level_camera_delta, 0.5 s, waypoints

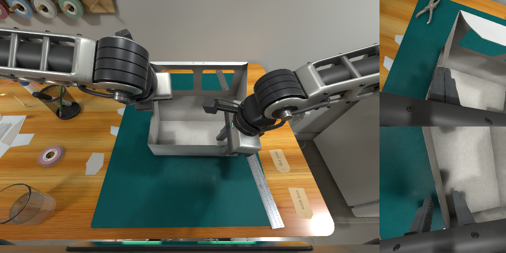R 85 378 210, -25 96 11, 1 -11 99, 34. L -97 298 307, -5 81 58, 100 0 8, 0. Base. Head 0 54. Camera 1215, 0 81 58, 100 0 0

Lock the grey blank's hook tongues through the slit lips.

R499501501500500500477 L500500500500500500500 B500500500
